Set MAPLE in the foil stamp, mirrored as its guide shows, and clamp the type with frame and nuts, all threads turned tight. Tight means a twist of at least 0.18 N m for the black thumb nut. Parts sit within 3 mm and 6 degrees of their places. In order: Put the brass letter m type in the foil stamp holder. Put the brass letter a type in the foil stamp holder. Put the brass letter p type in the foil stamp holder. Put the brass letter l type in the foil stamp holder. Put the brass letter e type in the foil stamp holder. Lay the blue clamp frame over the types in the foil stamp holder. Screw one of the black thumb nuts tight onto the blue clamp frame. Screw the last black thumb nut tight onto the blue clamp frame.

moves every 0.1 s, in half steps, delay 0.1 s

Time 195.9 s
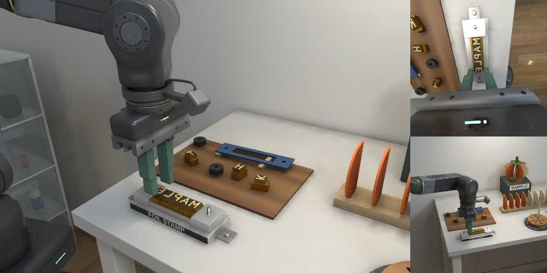C526 R482574364501600500442500419025e400484395

R586492566477496464500
R593496572474494461500
R598496575474494461500
R598494575474496461500
R593494572474496461500
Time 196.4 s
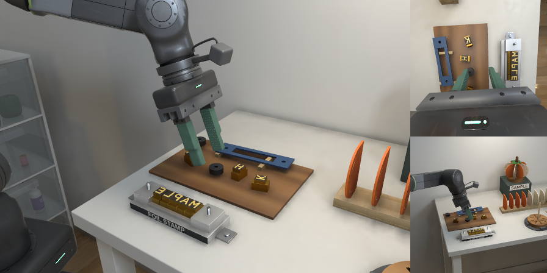C526 R503571381530593480445500416048e400484400

R584498566477496464500
R559508548486496475500
R531520526492498485500
R510518508
R502510501
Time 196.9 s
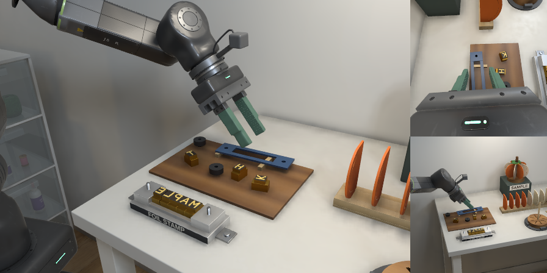C526 R522573395553578467447500415048e409486405

hold
R498502499
R498500499
hold
hold
